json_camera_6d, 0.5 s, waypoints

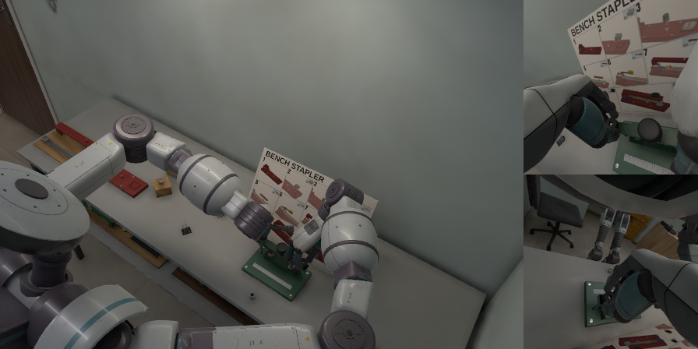R 130 264 1343, -4 70 71, -90 28 -33, 18, tips 22 38 153, 33 77 155, 9 77 155. L 1 198 1407, 0 70 71, 1 71 -70, 18, tips 21 -37 153, 34 -75 155, 9 -77 154. Base. Camera 1250, 1 -71 -71
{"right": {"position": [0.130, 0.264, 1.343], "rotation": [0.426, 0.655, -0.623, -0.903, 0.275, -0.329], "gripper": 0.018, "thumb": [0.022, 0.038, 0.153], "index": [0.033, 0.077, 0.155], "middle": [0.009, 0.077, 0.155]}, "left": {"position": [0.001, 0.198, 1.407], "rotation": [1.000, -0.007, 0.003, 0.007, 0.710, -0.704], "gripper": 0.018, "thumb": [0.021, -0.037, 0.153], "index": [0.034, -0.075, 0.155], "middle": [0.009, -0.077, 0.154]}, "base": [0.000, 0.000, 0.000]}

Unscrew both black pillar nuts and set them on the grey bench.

{"right": {"position": [0.131, 0.258, 1.336], "rotation": [0.496, 0.620, -0.607, -0.868, 0.334, -0.368], "gripper": 0.003, "thumb": [0.021, 0.046, 0.151], "index": [0.033, 0.072, 0.154], "middle": [0.009, 0.071, 0.154]}, "left": {"position": [0.001, 0.191, 1.400], "rotation": [0.997, -0.049, 0.061, 0.078, 0.713, -0.696], "gripper": 0.003, "thumb": [0.024, -0.051, 0.149], "index": [0.033, -0.067, 0.153], "middle": [0.009, -0.071, 0.152]}, "base": [0.000, 0.000, 0.000]}
